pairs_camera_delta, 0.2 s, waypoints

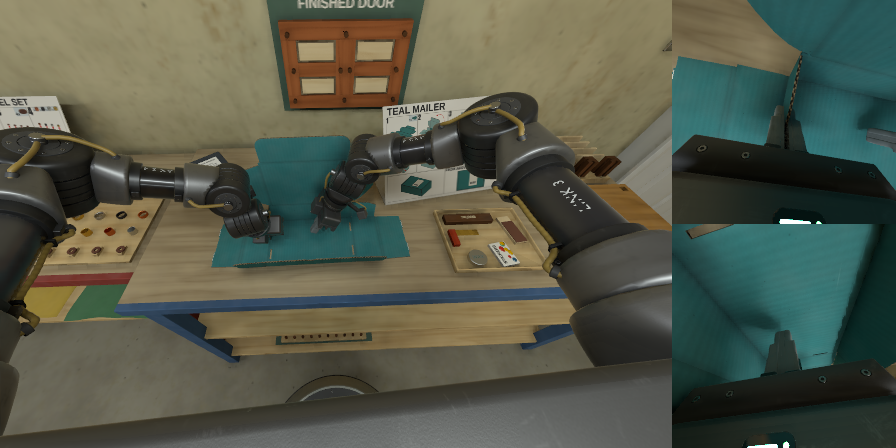R -62 13 735, -44 56 70, 6 79 -61, 0. L -196 20 734, -3 15 99, 100 -4 3, 3. Base. Camera 620, 0 -62 -78

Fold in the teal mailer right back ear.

R: position x=+48 y=-10 z=-5 rotation rx=+2.6 ry=-1.2 rz=+3.1 | L: position x=+0 y=+3 z=+6 rotation rx=-0.6 ry=+0.1 rz=+0.0 grip=-3 | base forward=+0 left=+0 turn_left=+0.0
